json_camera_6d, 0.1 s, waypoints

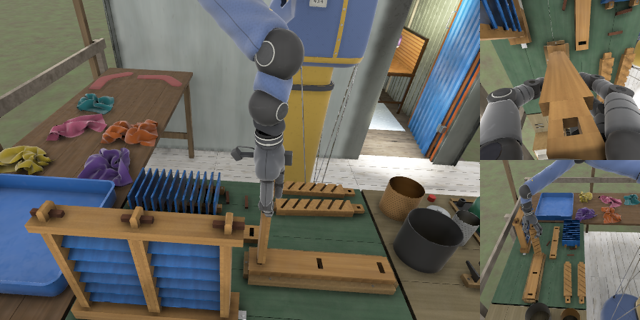R 77 99 730, 9 77 63, 23 -63 74, 45, tips 0 -35 176, 15 40 178, -15 25 175. Base. Camera 1613, 4 -80 -59
{"arm": {"position": [0.077, 0.099, 0.730], "rotation": [-0.970, -0.077, 0.229, 0.226, -0.632, 0.742], "gripper": 0.045, "thumb": [0.000, -0.035, 0.176], "index": [0.015, 0.040, 0.178], "middle": [-0.015, 0.025, 0.175]}, "base": [0.000, 0.000, 0.000]}

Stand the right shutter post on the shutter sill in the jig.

{"arm": {"position": [0.080, 0.110, 0.739], "rotation": [-0.968, -0.082, 0.236, 0.234, -0.631, 0.739], "gripper": 0.029, "thumb": [0.000, -0.019, 0.172], "index": [0.015, 0.015, 0.172], "middle": [-0.015, 0.025, 0.175]}, "base": [0.000, 0.000, -0.001]}
